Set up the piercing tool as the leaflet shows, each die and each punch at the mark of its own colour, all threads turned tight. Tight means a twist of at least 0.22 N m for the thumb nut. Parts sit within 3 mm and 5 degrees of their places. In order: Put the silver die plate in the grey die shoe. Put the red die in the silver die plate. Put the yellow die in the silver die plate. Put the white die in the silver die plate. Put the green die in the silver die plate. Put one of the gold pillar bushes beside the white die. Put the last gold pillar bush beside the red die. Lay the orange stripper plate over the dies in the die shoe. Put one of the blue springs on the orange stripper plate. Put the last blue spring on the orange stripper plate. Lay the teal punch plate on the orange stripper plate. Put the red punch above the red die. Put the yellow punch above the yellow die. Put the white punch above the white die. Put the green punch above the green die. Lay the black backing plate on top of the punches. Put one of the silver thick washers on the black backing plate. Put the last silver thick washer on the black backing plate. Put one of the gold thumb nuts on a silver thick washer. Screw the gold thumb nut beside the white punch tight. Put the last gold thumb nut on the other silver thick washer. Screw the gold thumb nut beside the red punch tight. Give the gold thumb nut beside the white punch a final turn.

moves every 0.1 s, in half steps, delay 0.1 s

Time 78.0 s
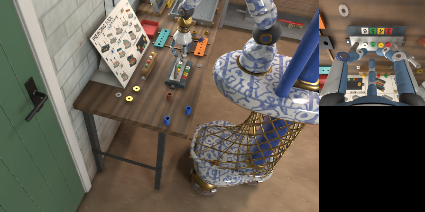C549 R544721526502600499427501432025t500479647i518510647m483510647e577588502

R518420553t500498500i502501500m498501500
R524442572499496498500t500492500i506504500m493504500e533486506
R527464586500494500500t500493500
R529488594502494499500
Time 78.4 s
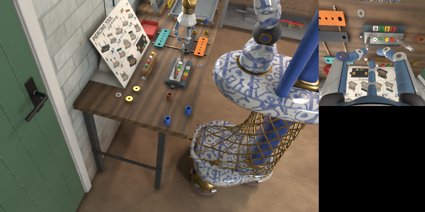C549 R548704537501600499429500429030t500477647i520512647m481511647e589582501

R531508595502496499500
R531524593500496500500
R530532592
R529538590503496501500
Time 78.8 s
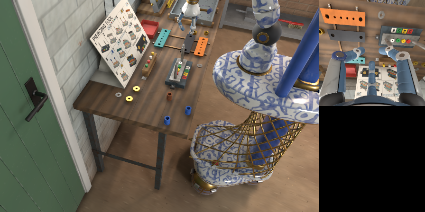C549 R554705558501600499432500427039t500472647i524514647m476514647e588585511

R528540588503496501500
R527540586503496501500
R527540586
R528540588503498501500
